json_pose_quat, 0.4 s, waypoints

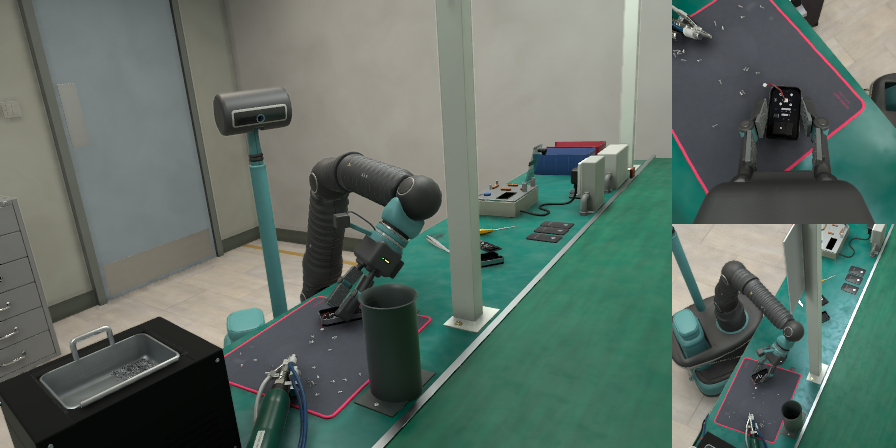R 17 -574 778, -71 -9 -70, -13 99 0, 43. Camera -116 -1388 1156, 17 95 -27, 97 -20 -11
{"arm": {"position": [0.017, -0.574, 0.778], "rotation": [0.386, 0.058, -0.920, 0.025], "gripper": 0.043}}

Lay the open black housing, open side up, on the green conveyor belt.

{"arm": {"position": [0.024, -0.570, 0.812], "rotation": [0.383, 0.057, -0.922, 0.023], "gripper": 0.036}}
